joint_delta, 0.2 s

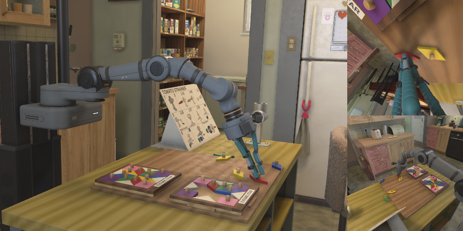R joints -13 11 72 43 -7 47 68, 849 74 861, 42 7 -90, -89 -13 -43, 13. Torso joints 759. Base. Camera 1115 -1156 1256, -42 89 -17, 90 43 3

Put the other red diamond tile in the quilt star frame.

R501501490505500505496487 B500500500
